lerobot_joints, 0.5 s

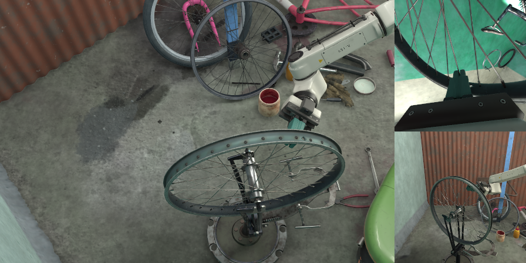R joints 86 26 -138 86 134 -64 -146, 475 300 792, -23 96 17, -90 -14 -40, 3. Torso joints 508. Camera 266 839 1761, 38 -38 -84, -82 -56 -11
{"j1.pos": 85.5, "j2.pos": 25.7, "j3.pos": -138.1, "j4.pos": 86.0, "j5.pos": 134.1, "j6.pos": -63.6, "j7.pos": -146.0, "grip.pos": 3, "t1.pos": 508.2}

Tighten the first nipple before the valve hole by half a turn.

{"j1.pos": 92.9, "j2.pos": 25.6, "j3.pos": -145.5, "j4.pos": 83.6, "j5.pos": 144.0, "j6.pos": -60.6, "j7.pos": -156.5, "grip.pos": 0, "t1.pos": 508.0}
